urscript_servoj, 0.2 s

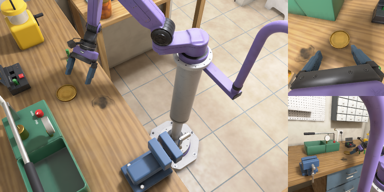R joints 24 23 37 130 92 43 19, 450 -190 49, 63 33 -70, 47 -88 0, 94. Camera 572 535 910, -29 -47 -83, -85 53 -1
servoj([0.4223, 0.3977, 0.6447, 2.2700, 1.6021, 0.7557, 0.3247])
rq_move(0)

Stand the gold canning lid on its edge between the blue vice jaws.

servoj([0.4228, 0.3965, 0.6447, 2.2684, 1.6006, 0.7551, 0.3281])
